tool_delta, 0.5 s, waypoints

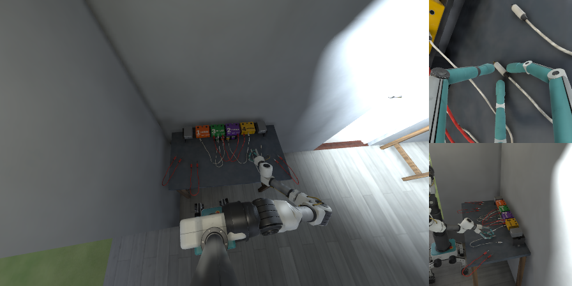R 333 1166 529, -9 64 76, 7 77 -64, 23, tips 0 -18 200, 16 9 200, -16 9 200. Base. Camera 1188, 0 88 47, 100 1 0

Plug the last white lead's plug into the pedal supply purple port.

R500506508500500499499t500500500i500501500m500500500 B500500500
